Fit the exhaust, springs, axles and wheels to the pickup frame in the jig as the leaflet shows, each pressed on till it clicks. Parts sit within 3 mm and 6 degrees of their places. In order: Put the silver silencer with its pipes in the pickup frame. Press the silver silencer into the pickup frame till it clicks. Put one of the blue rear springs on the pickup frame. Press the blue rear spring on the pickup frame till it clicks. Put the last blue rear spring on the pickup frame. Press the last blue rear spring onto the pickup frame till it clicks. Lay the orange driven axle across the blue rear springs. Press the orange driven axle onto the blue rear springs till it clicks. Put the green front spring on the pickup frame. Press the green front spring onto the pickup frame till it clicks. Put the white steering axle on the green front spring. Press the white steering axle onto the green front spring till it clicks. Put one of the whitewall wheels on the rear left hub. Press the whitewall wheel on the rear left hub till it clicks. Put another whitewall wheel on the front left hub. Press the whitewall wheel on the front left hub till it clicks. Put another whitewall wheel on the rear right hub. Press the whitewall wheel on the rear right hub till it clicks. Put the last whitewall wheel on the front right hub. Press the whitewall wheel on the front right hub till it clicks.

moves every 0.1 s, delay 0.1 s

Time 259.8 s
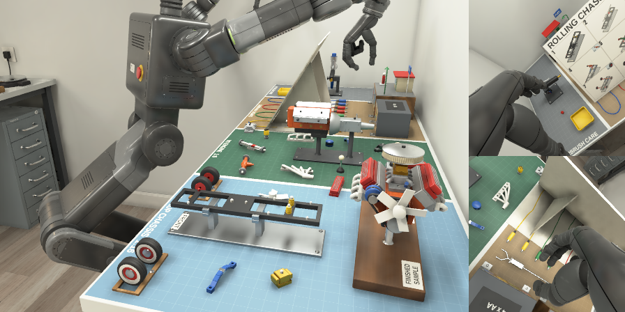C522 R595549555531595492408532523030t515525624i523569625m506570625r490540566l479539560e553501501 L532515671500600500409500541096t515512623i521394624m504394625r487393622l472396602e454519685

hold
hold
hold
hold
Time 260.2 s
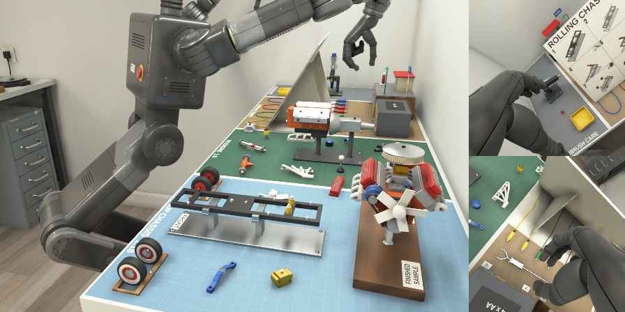C522 R596549556531595492408532523030t515525624i523569625m506570625r490540566l479539560e553501501 L532516672500600500409500541096t515512623i521394624m504394625r487393622l472396602e455519685

hold
R498500501
R494502512500500501500
R490508524501500503500
R489525529502501506500
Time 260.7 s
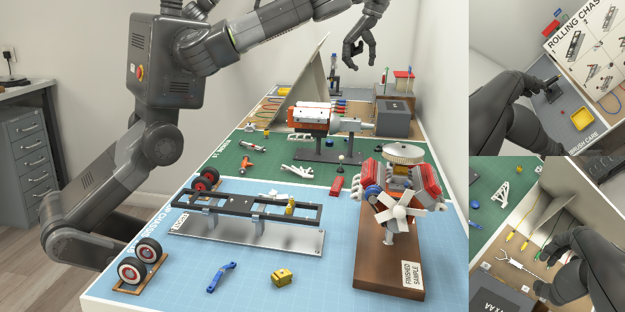C522 R595550557530595492408531523030t515525624i523569625m506570625r490540566l479539560e553501503 L532516672500600500409500541096t515512623i521394624m504394625r487393622l472396602e454519685

R491543525502501508500
R497555509503501509500
R503558492503501509500
R508551478503501508500
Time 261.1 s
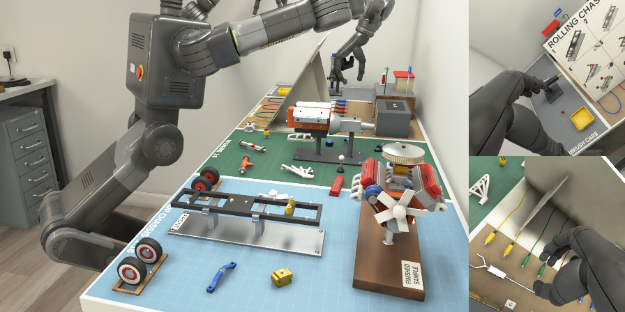C522 R591569567518598495405519525030t515525624i523569625m506570625r490540566l479539560e558513508 L532516672500600500409500541096t515512623i521394624m504394625r487393622l472396602e455519685

R510541473502500506500
R509528476502500504500
R506519481501500503500
R503508490
